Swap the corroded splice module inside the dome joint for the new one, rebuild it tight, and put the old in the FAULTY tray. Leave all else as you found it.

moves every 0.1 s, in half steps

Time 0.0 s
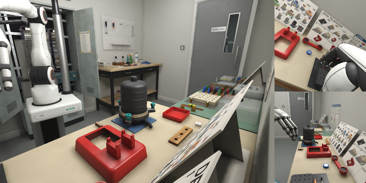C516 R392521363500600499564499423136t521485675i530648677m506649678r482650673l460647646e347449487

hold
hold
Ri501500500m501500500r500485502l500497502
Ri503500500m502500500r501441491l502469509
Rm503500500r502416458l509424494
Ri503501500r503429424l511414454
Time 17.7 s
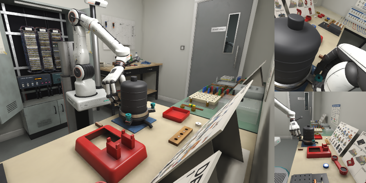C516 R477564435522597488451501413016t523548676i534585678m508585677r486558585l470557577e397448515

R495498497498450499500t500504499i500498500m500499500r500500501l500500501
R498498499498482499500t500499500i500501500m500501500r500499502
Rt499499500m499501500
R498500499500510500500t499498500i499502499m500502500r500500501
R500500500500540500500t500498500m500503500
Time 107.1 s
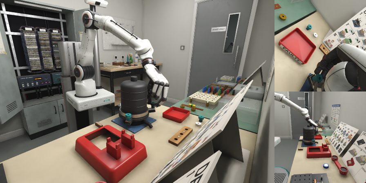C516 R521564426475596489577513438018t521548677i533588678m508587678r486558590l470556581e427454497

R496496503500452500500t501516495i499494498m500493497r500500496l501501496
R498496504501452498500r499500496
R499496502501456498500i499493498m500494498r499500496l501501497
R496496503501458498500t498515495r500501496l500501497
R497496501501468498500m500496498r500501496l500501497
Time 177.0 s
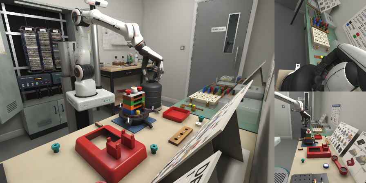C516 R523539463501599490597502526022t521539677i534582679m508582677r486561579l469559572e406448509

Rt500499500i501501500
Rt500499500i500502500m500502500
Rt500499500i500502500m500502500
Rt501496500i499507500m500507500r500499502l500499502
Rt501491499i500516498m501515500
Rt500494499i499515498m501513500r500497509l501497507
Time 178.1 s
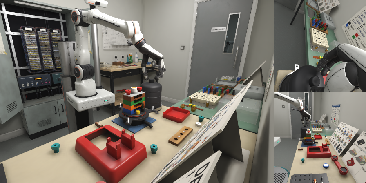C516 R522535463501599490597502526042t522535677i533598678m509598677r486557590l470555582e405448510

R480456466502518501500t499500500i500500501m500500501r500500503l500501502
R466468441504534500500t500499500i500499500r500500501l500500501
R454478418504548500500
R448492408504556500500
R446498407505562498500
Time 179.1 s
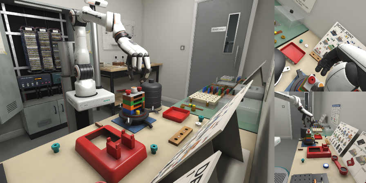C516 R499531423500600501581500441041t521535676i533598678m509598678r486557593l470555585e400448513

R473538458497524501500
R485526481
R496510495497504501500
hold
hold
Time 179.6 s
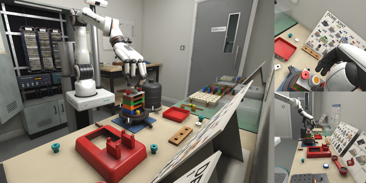C516 R496536417500600500573500432041t521535676i533598678m509598678r486557593l470555585e401448512

R498510499499498502500
R498520499
R498524499
R497518501t500502500i500498500m500496499
R497510501t500505500i500496500m500494499
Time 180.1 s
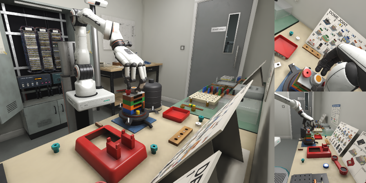C516 R496540417500600500574500432041t521535676i533598678m509598678r486557593l470555585e402448511

Ri500496500m500495500
Rt500504500i500496500m500496500
Rt500504500i500496500m500496500
Ri500496500m500495500
Rt500504500i500496500m500496500
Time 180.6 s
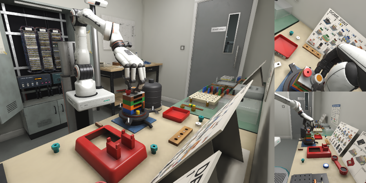C516 R495541417500600500574500432028t522541676i533591678m509590678r486557593l470555585e402448511

Rt500504500i500496500m500496500
Rt500499500i500495500m500501500
Rt500503499i500499499m500498499
Rt500509498i499497499m500496498r500500497l500501497
Rt501512497m500495498r500500496l501501496
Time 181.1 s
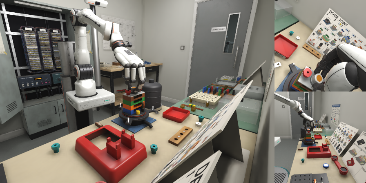C516 R495541417500600500574500432023t521544676i534589678m509588678r486557593l470556584e402448511

R497498501t501510498i499496499r500500496
R497492501i499494499m500493498r500500496l501501496
R497484501i499494498r500500496
R497474501t501510497i499493498r499500496l501501497
R500474500r499501496l500501497
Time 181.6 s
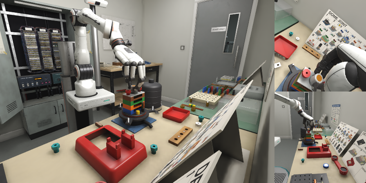C516 R495538417500600500574500432022t522544676i533588678m509587678r486557586l470557578e402448511

R500482500t501512497r500501496l500501497
Rr500501496l500501497
Rr500501497l500501497
Rl500501497
R500496500t501513496m500494497r499502498
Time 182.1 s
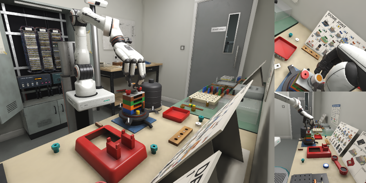C516 R495536417500600500574500432021t522545676i533588678m509587678r486558581l469559573e402448512

R506484497500504500500
R515474492500508500500i499493498r499502499
R537488482500516500500t502514497m500493498r500502499
R558510472500526500500
R570530467500536500500
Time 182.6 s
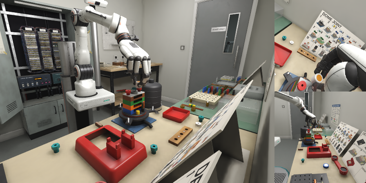C516 R503534413500600501565501424021t522545676i534588678m509587678r486561579l469559572e407449507

R567540468497540501500
R564548471497544501500
R563558473496550498500
R561568472496554498500
R555580473497556501500
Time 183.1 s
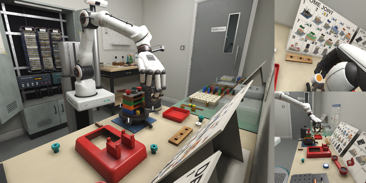C516 R521548405500600501526501404021t522545677i534588678m509586678r486561579l469559572e427454493

R549590477497556501500
R535592485497550501500
R521584491497540501500
R510570494497530501500
R502556496498520499500
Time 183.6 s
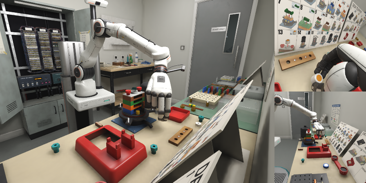C516 R530571401499600500484500401021t522545677i534588678m509586678r486561579l469559572e448468484

R500542500498512499500
R497532501498506499500
R497522501
R497516501500500500500
R497508501
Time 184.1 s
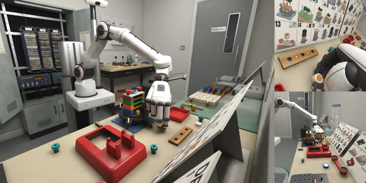C516 R530580400500600500478500402021t522545677i534588678m509586678r486561579l469559572e452471482

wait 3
R497500501t501510497i499495499m499495498
Rt500503499i500498499m500498499
Rt500499500i500501500m500501500
Rt500499500
Rt500498500i500502500m500502500
Rt500498500i500503500m500503500
Rt500495500i500506500m500508500r500499502l500499502
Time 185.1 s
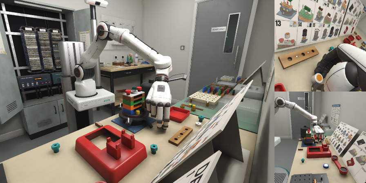C516 R530580400500600500478500402027t522542677i534591678m509589678r486561579l469559572e452472482

Rt500495500
Rr500497508l501497507
Rr500498505l501498505
R497494501r500496506l501498508
R494478503500504500500r500499507
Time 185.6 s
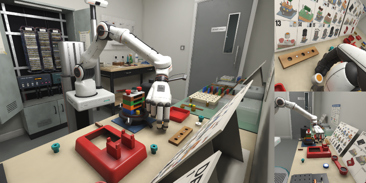C516 R530580401500600500478500402037t522537677i534596678m509596678r486558587l469556579e452471482

R490458506500510500500l501499505
R486434508500514500500r500501505
R484428512500514500500
R489448508500510500500
hold
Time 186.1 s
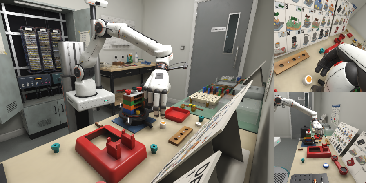C516 R528565403500600499468499405037t522537677i534596678m509596678r486557594l470555584e448467485

hold
R497500501
hold
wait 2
R496496498
hold
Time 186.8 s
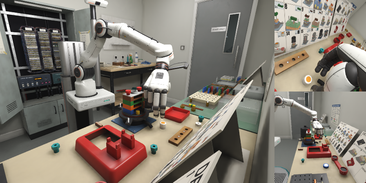C516 R528566403500600500468500405037t522537677i534596678m509596678r486557594l470555584e449468485

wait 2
Rt500499500i500503501m500499499
Rt499488502i498515503m499488492
Rt499469503i496534503m498473468
Rt500458501i492542499m499471447
Rt501460496i493535495m501483444
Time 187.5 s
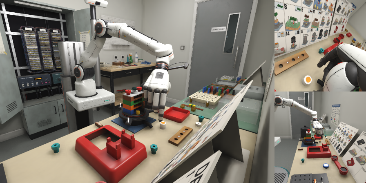C516 R528565403500600500468500405069t521508680i530629681m507568645r486557594l470555584e449468485

Ri492519495m502493462
Rt500489497m501499484
Rm500498493
hold
R496496503t500511502i499495502
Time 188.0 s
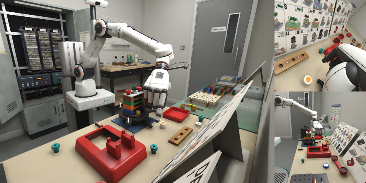C516 R528565403500600500468500405100t521484675i522648676m509562606r486557594l470555584e449468485

R495490504500502500500t500512502i499490502
R494486503t500512501i500490501
R494484503500504500500t500510499i500489500
R494484503500506500500t500509500i500489500
R494484503500506500500t500511500i500488500
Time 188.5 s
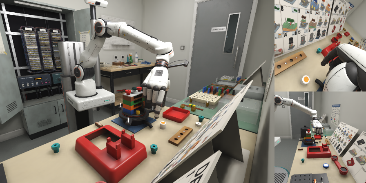C516 R527562403500600500465499406073t522502677i521632678m508561605r486557594l470555584e448467486

R493484505500506500500t500513500i500488500
R492482507500506500500i500489500
R492478507500508500500t500510500i500488498
R490478506500510500500t500508497i500488491
R490476506499510502500t500510490i501488484
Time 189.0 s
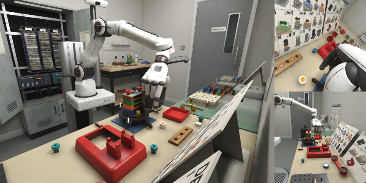C516 R525558405500600499458499409046t522519676i521611675m508561605r486557594l470555584e447466487

R490474506499510502500t500510484i502489481
R492472507500512500500i502490488
R489474508500514500500t500503492i501492495
R489472508500516500500t502507493i501497499
R488470509499518502500t502505494i501497499
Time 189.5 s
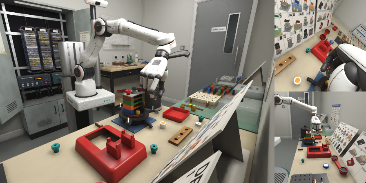C516 R523551407500600499447499415027t522530659i524596657m508561605r486557594l470555584e447466487

R485470510499518502500
R486470508500518500500t501501499i500498500
R486470508502518501500t500502500
R485472510501520503500t500504500
R485472510499520502500t500503499i500499499
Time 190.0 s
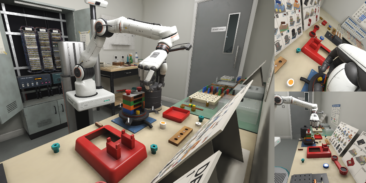C516 R520544409499600499435498424021t524535655i524595657m508561605r486557594l470555584e448467487

R484472512499520502500t500505498i500496498m500500497r500500497l500501498
R482472513502520501500t500501500i500499500m500501500r499500500l500500501
R482476513502518501500t500502500i500497500m500500499r500500499l500500499
R479478514501518503500t500500501i499502501m500500502r500500502l501500501
R479478514499518502500r500500501l501500501
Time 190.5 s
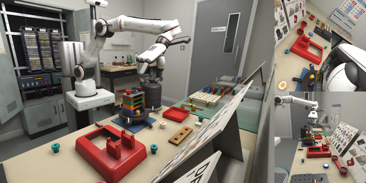C516 R516536413498600498420498439016t524539654i524593656m509561604r486557593l470555584e449467487

R480482516499518502500i500502500
R480486516501516503500
R478492515502514501500
R478496515502514501500
R475498516499512502500
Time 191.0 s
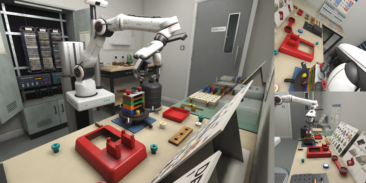C516 R511533417498600498412497452017t524539655i524595656m509561605r486557594l470555585e447466488

R477502517499512502500
R477506517502512501500
R479510514502512501500
R482510513500510500500
R482512513500508500500
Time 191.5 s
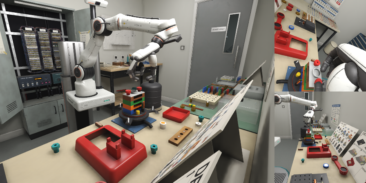C516 R506535422497600498408497462017t524539655i524595656m509561605r486557594l470555585e445464489

R484510512500508500500
R485510510502508501500
R485510510502506501500
R485510510500504500500
R489506508500502500500
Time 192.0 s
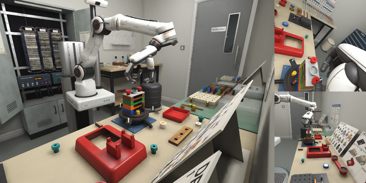C516 R502539424497600499406497467017t524539655i524595656m509561605r486557594l470555585e444463490

hold
hold
hold
R496502500500484500500i500499500
R497506501500468500500
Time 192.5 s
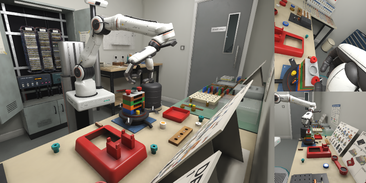C516 R502539425497600499407496463017t524539655i524594656m509561605r486557594l470555585e442462491

R496512503500466500500
R496516503500474500500
R497518501500486500500
R497516501t501503500i500498500
R497514501t500505500i500495500
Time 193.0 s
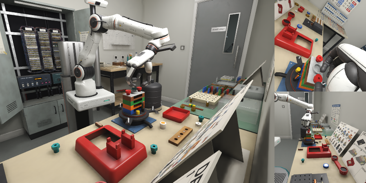C516 R502544425496600498416496446016t524540655i524594656m509561605r486557594l470555585e439459494

R497506501498498499500t500504500
R497500501t500503500i500495500
Ri500495500
Rt500502500i500495500
R496498500501498498500t500502500i501495500
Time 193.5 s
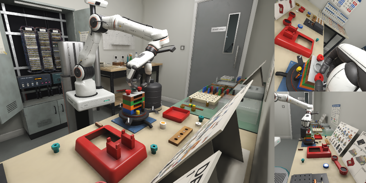C516 R502545425497600498417496445009t524544655i525588657m509561605r486557594l470555585e439459494

Rt500499499i500499499
R497498501500492500500t501502499i501496498m500501499r500500498l500500499
R498500499500458500500t501504498i501495498m500501498r500500497l500501498
R496498498500422500500m500500497l500501497
R496498500501406498500t500504499r500501498
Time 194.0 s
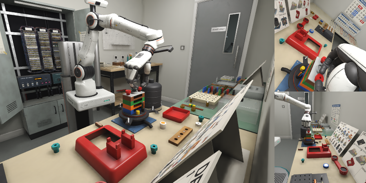C516 R502545424497600497438496422008t525544654i526586657m509562603r486557592l470556583e430455498

R496500500501404498500m500500498r500501498
R496500500501406498500l501500499
R496500500499408497500
R497500501500418496500
R497500501500436496500
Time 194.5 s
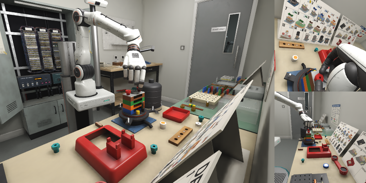C516 R502545424499600497512497401008t525545654i526586657m509562601r486558590l470556581e408449509

R497502501499446497500
R497502501501450498500
R497502501501452498500
R497502501501458498500
R497502501501462498500
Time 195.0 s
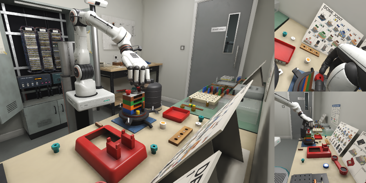C516 R502545424501600497558497418008t524545654i525586657m509562601r486558590l470556581e402448512

R497502501502464496500
R497502501502464496500
R497502501501464498500
R497502501501462498500
R497502501503462499500
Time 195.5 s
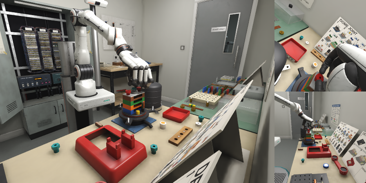C516 R502545424502600497584497446008t524545654i525586657m509562601r486558590l470556581e403448510

R497502501503460499500
R499500502501458498500
R499500502501458498500
R500500500503452499500
R500500500503440499500
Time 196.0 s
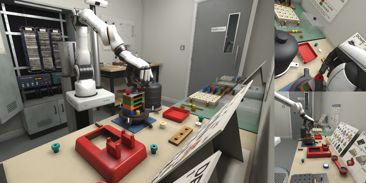C516 R503545424503600498599497483008t524545655i525586657m509562601r486558590l470556581e408449503

R500500500503432499500
R502500501503424499500
R502500501504414500500
R502500501504406500500
R502500501504400500500
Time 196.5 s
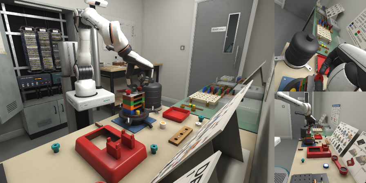C516 R503544424503600500584497554008t525544655i526585657m509562601r486558590l470556581e420455484

R502500501504408502500
R500502500504446502500t500506498i500496498m500500499r500500499l500500499
R499502502504480502500t500504499i500497499
R499500502t500501500i500499500m501500500l501500500
R499500502t500499500i501500500m500500501r500500501l500500501
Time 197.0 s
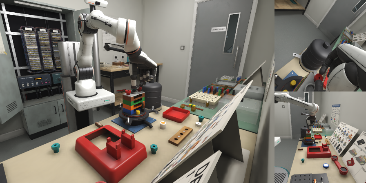C516 R503544424503600502552497585007t525545655i525586657m509562600r486558589l470556580e429462474

Rt500498500i500501500
Rt500497500i500503500
Rt500496500i499503500
Rt500495500i500504500
Rt500498500i499504500m500500502r500500501l501500501
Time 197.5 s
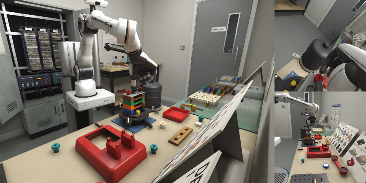C516 R503545424502600503552496585014t525540654i525589657m509562601r486558590l469556581e429463473

Rm500500503r500500502l501500502
R497496501500510500500t499501500m500500503r500500503
R493496501499546502500t500501500m500500502l500499502
R488496501499580502500m500500502r500499502
R490496501498594499500t500501500
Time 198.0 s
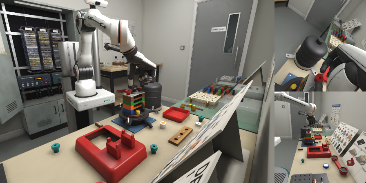C516 R503545424501600503576498565015t524540654i524592657m509561605r486557593l470555584e423458480

R495496502496594498500
R496496503496588498500
R496496503496576498500
R496498503496564498500
R497498501496558498500
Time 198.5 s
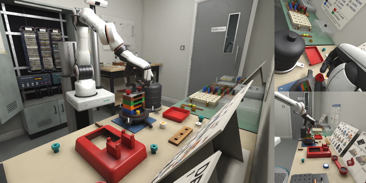C516 R502544424502600501600498494015t524541654i524592657m509561605r486557594l469555584e410450500

R498498504496556498500
R498498504496548500500
R497498501496540500500
R497498501497538501500
R499498502497536501500
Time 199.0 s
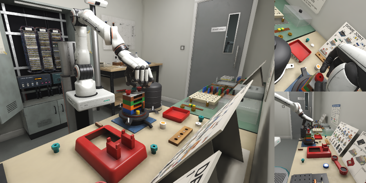C516 R502544424503600499587497451015t524541654i524592657m509561605r486557594l469555584e403448510

R499498502497534501500
R500498500497536501500
R499500502497536501500
R499500502499536502500
R499498502499536502500
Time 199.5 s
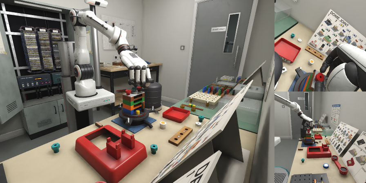C516 R502544424502600498566497425015t524541654i524592657m509561605r486557594l469555584e401448512

R498498499499536502500
R498498499497538501500
R498498499497538501500
R500498500499542502500
R500500500499558502500
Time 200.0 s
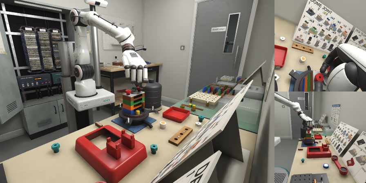C516 R502544424502600497535497406015t524541654i524592657m509561605r486557594l469555584e403448511

R500500500499574502500
R500498500498580504500
R500498500500588504500
R500500500501592503500
R500502500501596503500
